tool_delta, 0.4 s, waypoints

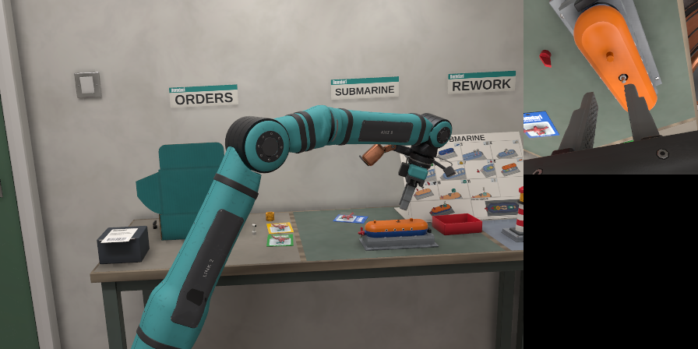R 393 394 1376, -32 95 7, -23 0 -97, 30. Base. Camera 1310, -1 20 98, 100 5 0

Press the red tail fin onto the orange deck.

R501464499521508570488
